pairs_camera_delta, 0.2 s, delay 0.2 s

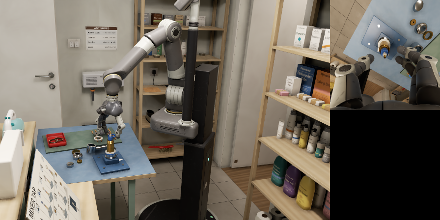R -276 112 1625, -7 94 34, -81 -26 53, 59, tips 0 -42 176, 30 40 178, 0 40 178, -30 123 159. Base. Camera 834, 5 -94 -33

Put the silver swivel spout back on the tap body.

position x=-32 y=-58 z=+13 rotation rx=-2.0 ry=+5.4 rz=+3.1 grip=+4 thumb thumb_x=+0 thumb_y=-2 thumb_z=+0 index index_x=+0 index_y=+3 index_z=+0 middle middle_x=+0 middle_y=+2 middle_z=+0 ring ring_x=+0 ring_y=+3 ring_z=-2 | base forward=+0 left=+0 turn_left=+0.0
